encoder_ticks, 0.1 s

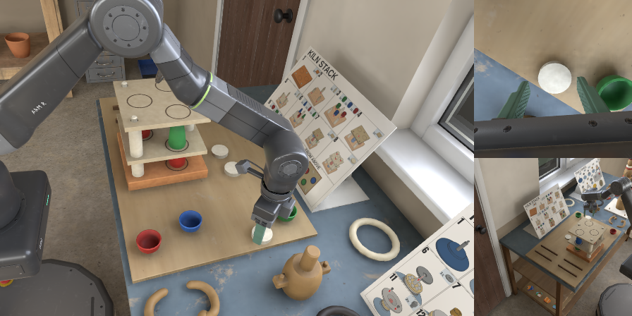R joints 7 57 64 0 59 36, 665 -143 48, -1 0 -100, 68 73 -1, 65. Torso joints 445. Base. Camera 386 -615 724, 27 70 -66, 96 -25 13
2130,2699,2772,2046,2724,2455,65,445,0,0,2048

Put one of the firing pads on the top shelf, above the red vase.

2129,2696,2777,2046,2721,2457,65,445,0,0,2048
